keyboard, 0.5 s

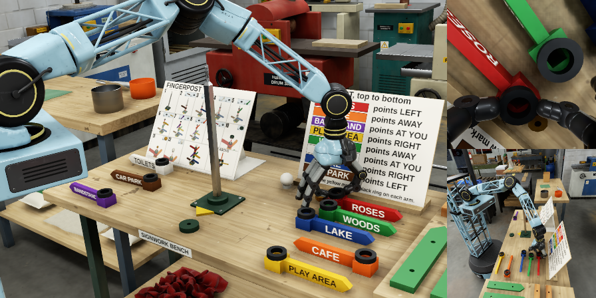R 271 672 1346, 1 100 -1, -99 0 -12, 40, tips 0 -36 157, 30 97 176, 0 28 162, -30 97 176. Base. Camera 711, -3 36 93, 100 7 0

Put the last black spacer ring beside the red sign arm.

> f1 z13 thumb 0 -10 12 index 0 9 -5 middle 0 11 0 ring 0 10 -5
